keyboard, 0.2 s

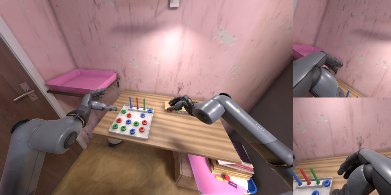R 138 367 431, -65 67 36, 44 -4 90, 33, tips 17 21 124, 26 71 125, 6 72 125, -13 40 67. L -178 270 362, 59 42 69, 63 30 -72, 96, tips 17 13 122, 29 -106 124, 6 -107 125, -18 -107 121. Camera 603, 0 58 82, 100 0 0

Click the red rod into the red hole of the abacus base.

R> a32 f7 w33 q3 l7 x15 thumb 0 8 -1 index 0 -6 -1 middle 0 -5 -1 ring 0 0 -1
